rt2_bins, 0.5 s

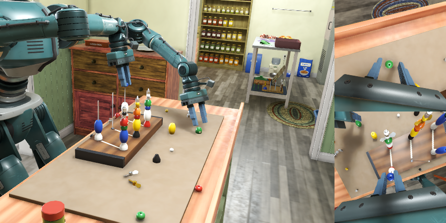R 391 109 194, 26 -5 -97, -18 -98 0, 20. L 677 181 60, 37 -21 -91, -50 -87 0, 44. Base. Camera 873 -1000 508, -26 91 -33, 95 29 6

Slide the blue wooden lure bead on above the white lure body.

0 128 128 108 128 128 128 255 128 128 116 128 128 128 152 128 128 128
